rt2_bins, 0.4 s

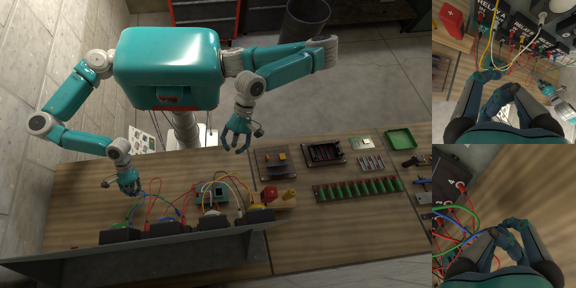R 519 -145 942, 60 8 -80, -79 -11 -60, 0, tips 0 22 80, 5 0 121, 0 -7 98, -5 0 122. L 424 249 1194, 58 -17 -80, 76 -24 60, 0, tips 0 -22 80, 15 0 123, 0 7 98, -15 0 123. Base. Camera 712 187 1860, -42 1 -91, 0 100 1

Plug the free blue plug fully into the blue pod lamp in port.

0 122 110 135 128 137 128 255 128 128 128 128 128 128 128 128 128 128 128 128 128 128 128 128 128 128 255 128 128 128 128 128 128 128 128 128 128 128 128 128 128 128
